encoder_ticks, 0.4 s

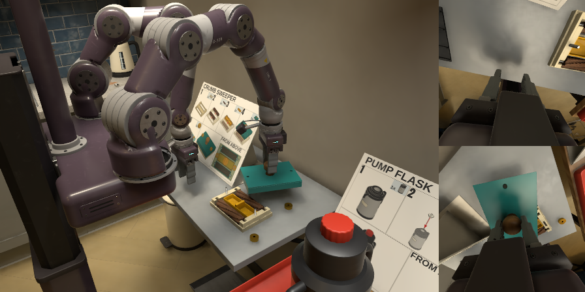R joints -14 42 31 77 1 29 37, 484 -85 131, 1 1 -100, -40 -92 -1, 39. L joints -22 35 44 113 0 -12 26, 278 101 73, 0 0 -100, 6 -100 0, 46. Torso joints 819. Base. Camera -108 -775 673, 45 76 -46, 84 -53 -5
1892,2526,2404,2923,2055,2379,2464,39,1798,2445,2550,3330,2043,1913,2342,46,819,0,0,2048

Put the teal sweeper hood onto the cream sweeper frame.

1888,2432,2454,3034,2053,2320,2784,27,1798,2444,2550,3330,2045,1912,2340,46,819,0,0,2048
